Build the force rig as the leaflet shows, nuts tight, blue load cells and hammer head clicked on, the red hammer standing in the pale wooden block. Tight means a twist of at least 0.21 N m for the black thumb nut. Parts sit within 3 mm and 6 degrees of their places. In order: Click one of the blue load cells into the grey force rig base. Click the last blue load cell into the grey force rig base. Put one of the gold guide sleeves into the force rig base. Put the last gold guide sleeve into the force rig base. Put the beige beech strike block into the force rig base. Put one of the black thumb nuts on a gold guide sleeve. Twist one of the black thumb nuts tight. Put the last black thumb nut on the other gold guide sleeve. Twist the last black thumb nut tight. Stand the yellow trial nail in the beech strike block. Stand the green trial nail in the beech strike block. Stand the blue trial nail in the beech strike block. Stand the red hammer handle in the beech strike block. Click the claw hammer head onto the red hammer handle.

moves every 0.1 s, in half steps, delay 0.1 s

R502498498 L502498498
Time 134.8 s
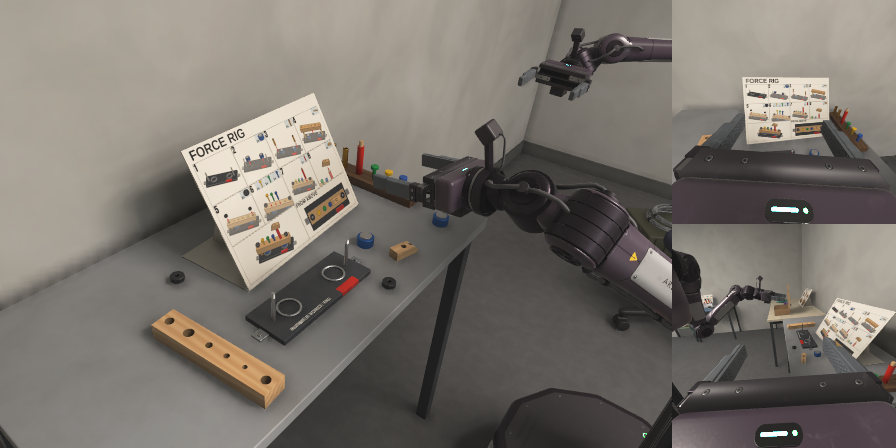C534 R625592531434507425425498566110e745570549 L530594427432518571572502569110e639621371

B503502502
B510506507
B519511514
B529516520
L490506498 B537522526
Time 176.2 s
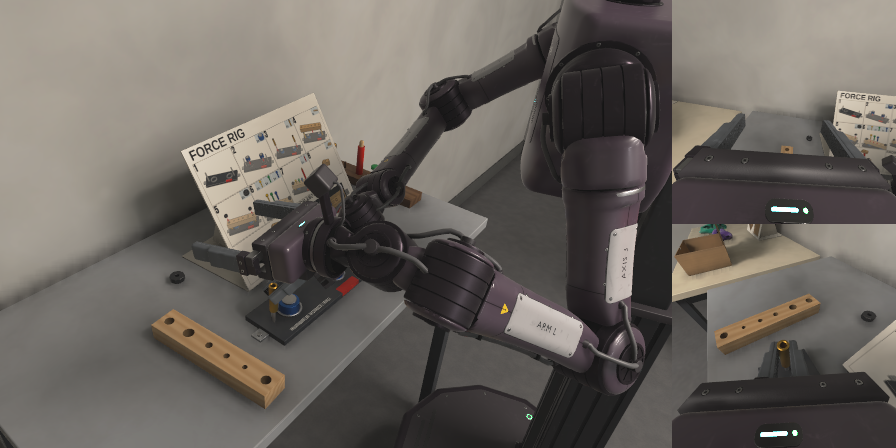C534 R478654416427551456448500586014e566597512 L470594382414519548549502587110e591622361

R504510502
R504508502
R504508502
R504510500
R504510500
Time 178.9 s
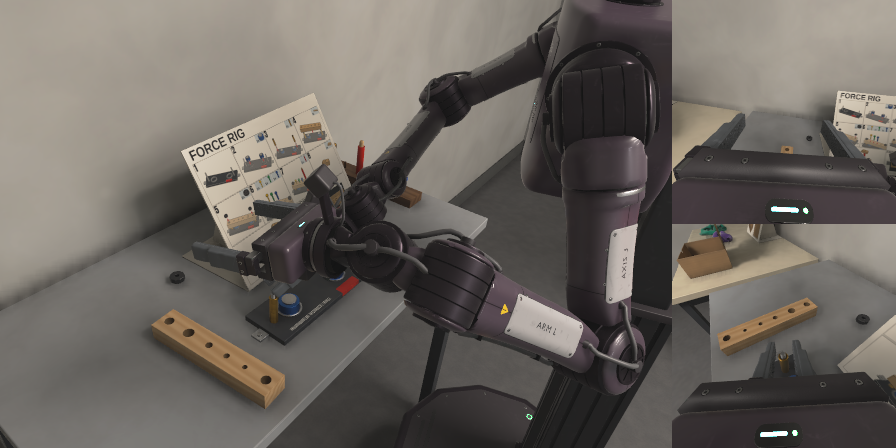C534 R478650418426552456449500586023e567595517 L470594382414519548549502587110e591622361

R542482590500504500500
R546492596500504498500
R546494596500506498500
R546494596500506500500
R546494596500506500500
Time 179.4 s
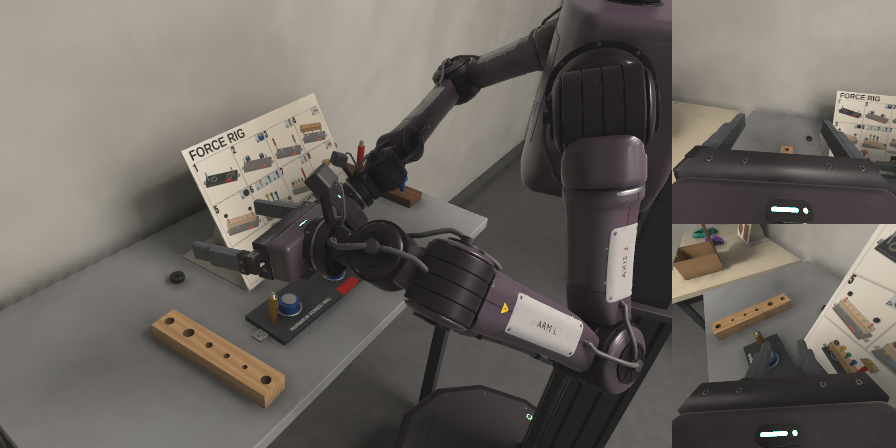C534 R490641442425552460453500588037e578591539 L470594383414519548549502587110e591622361

R544494598502506498500
R546494598502506498500
R546494596500506500500
R544494596500508500500
R542494598500508498500
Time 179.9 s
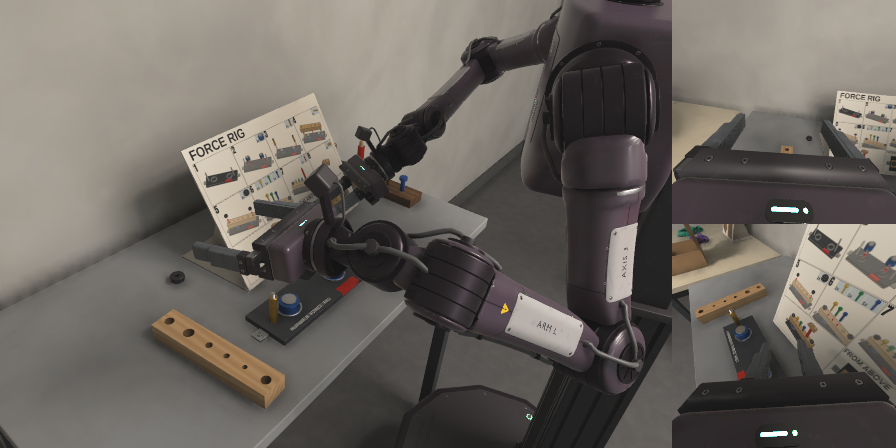C534 R500640466423553464458500591037e598583556 L470594382414519548549502587110e591622361

R542494598500506498500
R540494598500506498500
R535494600500508498500
R533492600500508500500
R529494601502508500500
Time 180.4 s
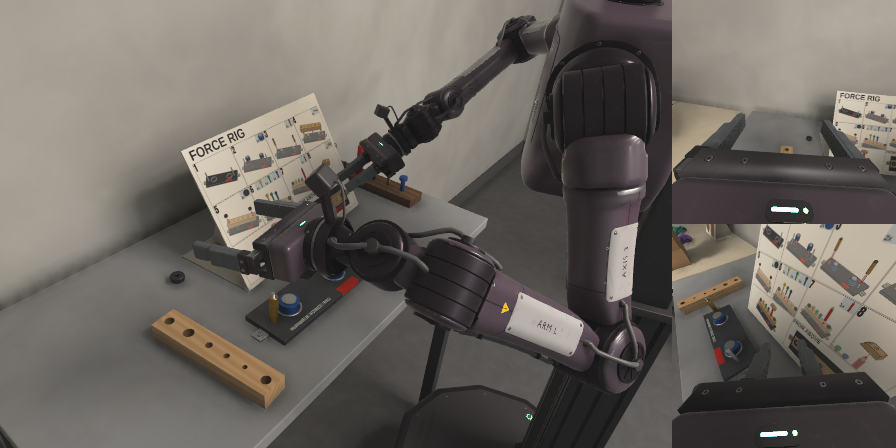C534 R512638496422555470465500594037e620572564 L470594383414518548549502587110e591622361

R525494601502508498500
R521494603500506498500
R515496605500506498500
R507496604500508500500
R499496604500508500500
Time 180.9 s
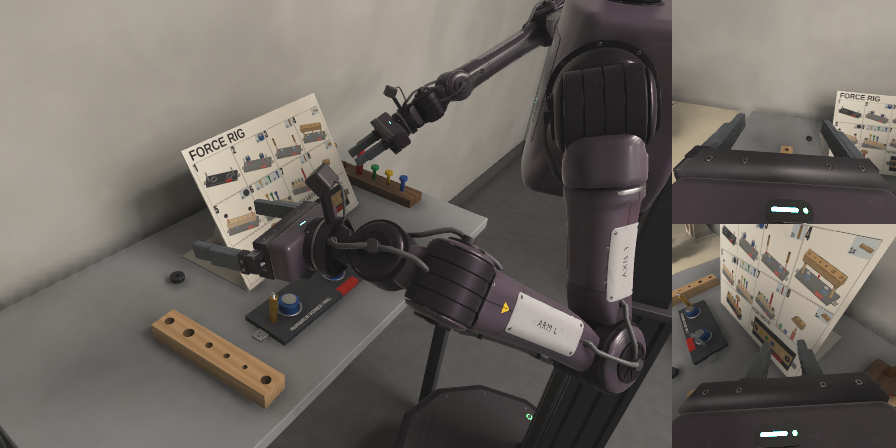C534 R518637525421556476471500596037e636562565 L470594383414519548549502587110e591622361

R491496604500506498500
R479496601502506498500
R469498599502506498500
R464498596500506500500
R462502594500506500500e458508506
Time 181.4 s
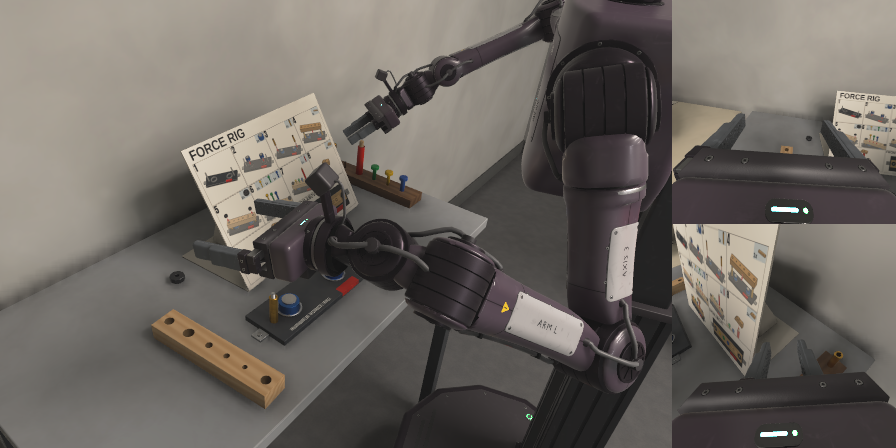C534 R515636551420557480476500597037e637560565 L470594383414519547549502587110e591622361

R464510590
R471520575502504500500
R486544541
R495550516
R502532502
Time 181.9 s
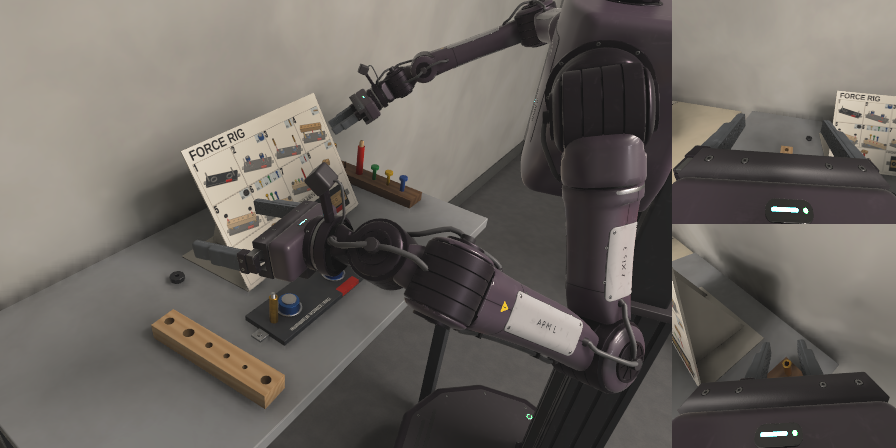C534 R505640574419557484480500598037e626564566 L470594383414519547549502587110e591622361

R502510498
hold
hold
hold
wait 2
R500498494
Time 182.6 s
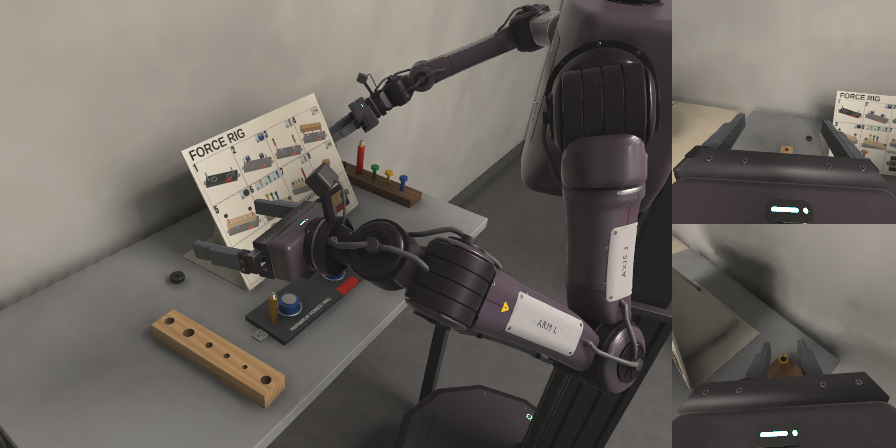C534 R505646575419557484481500598037e624566566 L470594383414519547549502587110e591622361

hold
hold
R502502496
R502522494
R502544494
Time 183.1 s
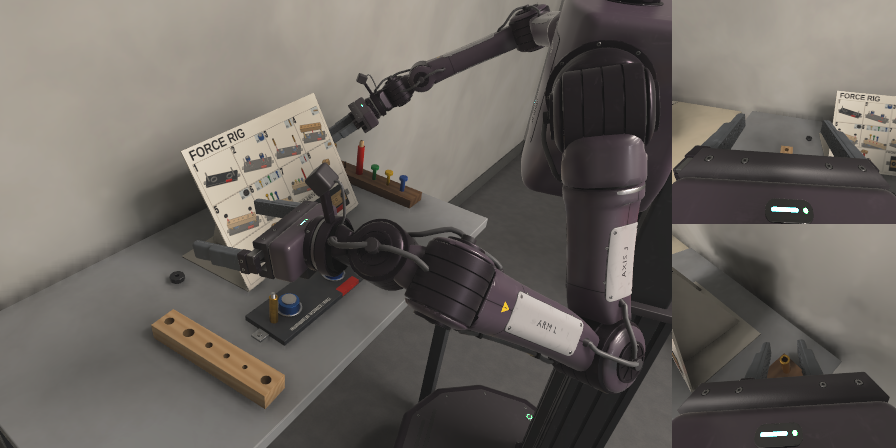C534 R505646574419557484481500598037e624567566 L470594383414519547549502587110e591622361

R502550496
R502544498
R502524498
hold
hold
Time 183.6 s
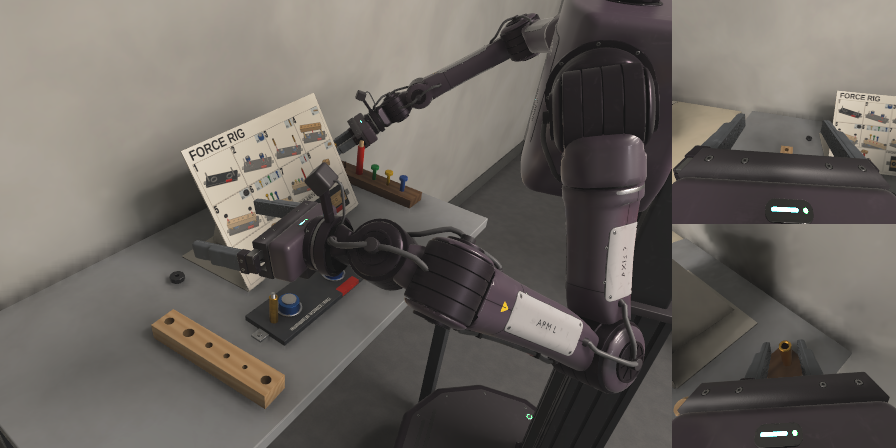C534 R505658574420557484480500598037e620572564 L470594383414519547549502587110e591622361

R502496500500500498462
R502498500
hold
hold
hold
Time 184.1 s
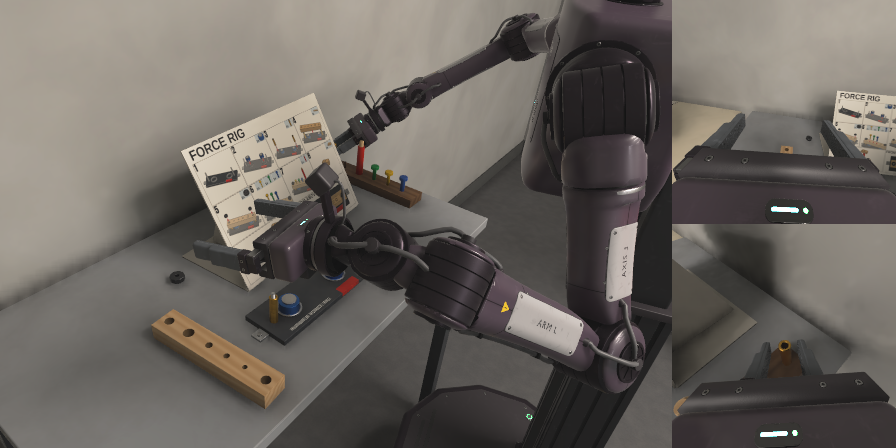C534 R505658574420558484480500598034e620572564 L470594383414519547549502587110e591622361

hold
hold
hold
hold
hold
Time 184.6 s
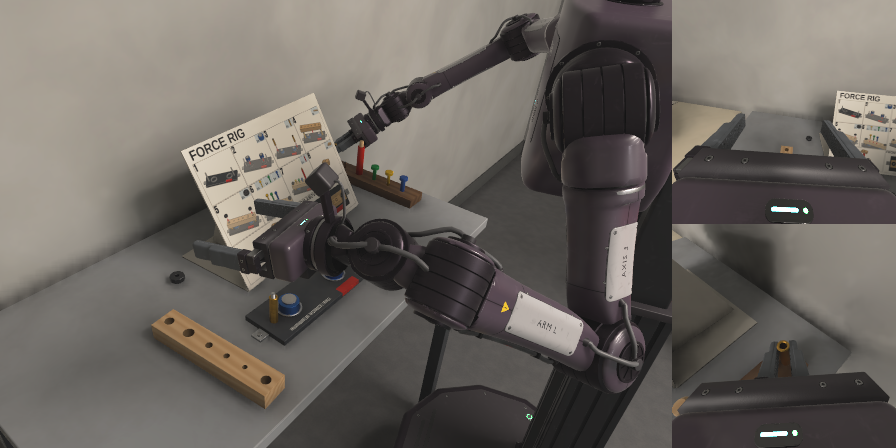C534 R505658574420558484480500598014e620572564 L470594383414519547549502587110e591622361

hold
R502470498
R502442492
R511430468500498500500
R525436439500494500500
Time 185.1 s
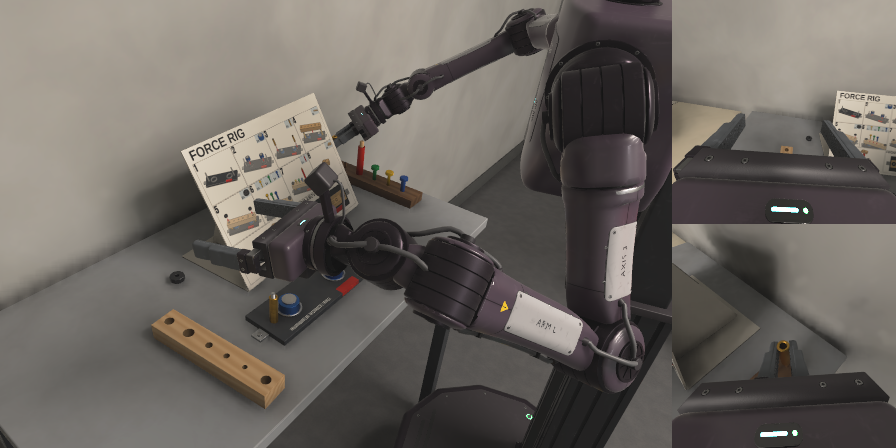C534 R505652574420558484481500598014e622569565 L470594383414519547549502587110e591622361

R536452416500492500500
R541468402500492500500
R541478398500490502500
R539480398500490502500
R535482395498490500500
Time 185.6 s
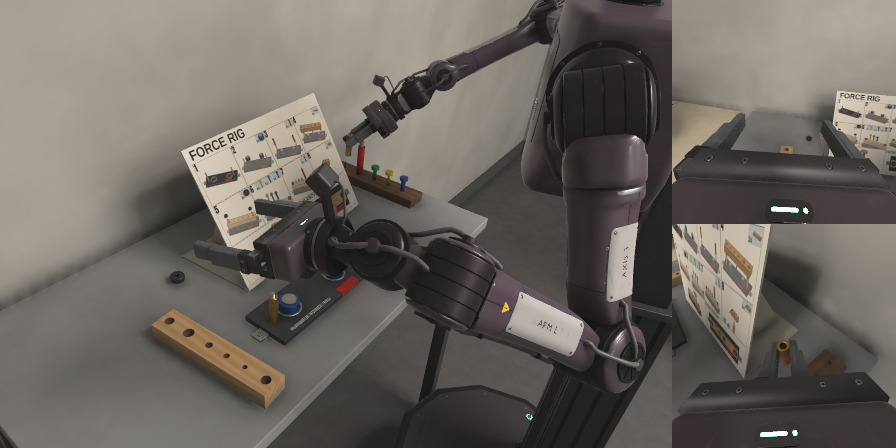C534 R514640551421558479474500597014e635561565 L470594383414519547549502587110e591622361

R529482391498490500500
R521482391500490500500
R515484389500488500500
R507484388500488500500
R501486390500488500500
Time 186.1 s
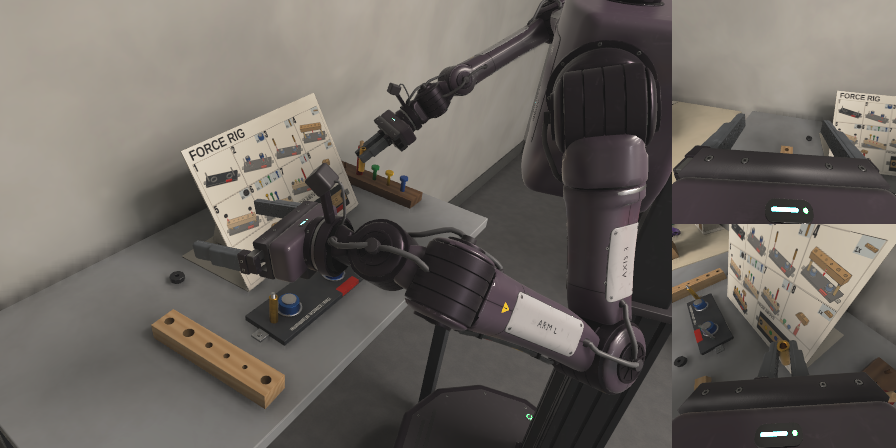C534 R521636522424558471465500594014e638561565 L470594383414519547549502587110e591622361

R495488388500488500500e448522504
R489490389500490500500
R483490391500490502500
R481492391498490500500
R479490391500492500500
